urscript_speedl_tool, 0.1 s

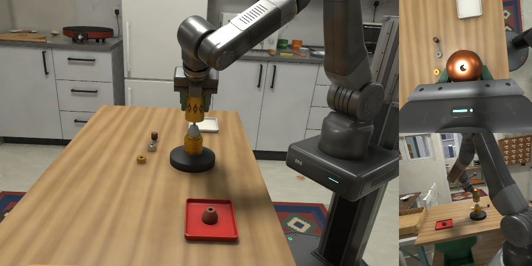R 4 277 836, 1 88 47, 100 0 -2, 54. Camera 452, 2 39 92, 100 -6 0

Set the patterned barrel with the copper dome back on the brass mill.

speedl(in_tool([-0.016, 0.003, 0.028, 0.00, 0.00, 0.00]), a=5)
rq_move(154)
